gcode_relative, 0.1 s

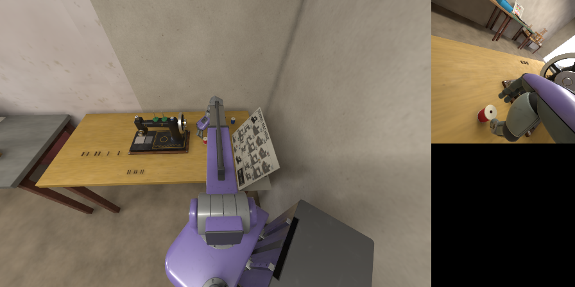R 453 -411 884, 1 0 -100, 25 97 0, 43, tips 15 18 122, 24 76 123, 6 77 123, -9 31 78, -19 32 71. Base. Head -55 52. Camera -1 108 1670, 35 -50 -79, -82 -58 0

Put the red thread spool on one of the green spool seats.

G91 G1 X0.1 Y0.1 Z-4.3 A0.1 B-0.1 C0.2 S43.5
